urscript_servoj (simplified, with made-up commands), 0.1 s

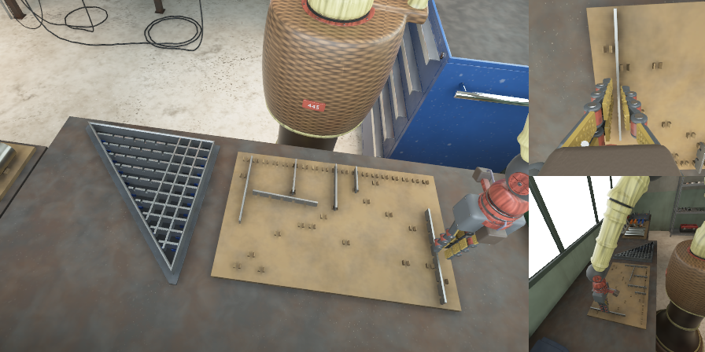R joints -37 34 43 77 1 27 30, 491 356 64, 0 0 -100, 13 -99 0, 12. Torso joints 384. Camera 856 15 714, -55 -11 -83, -26 97 4
servoj([-0.6540, 0.5870, 0.7440, 1.3377, 0.0090, 0.4681, 0.5155])
rq_move(232)
set_torso([0.384])

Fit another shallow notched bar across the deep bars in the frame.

servoj([-0.6528, 0.5980, 0.7471, 1.3321, 0.0086, 0.4597, 0.5144])
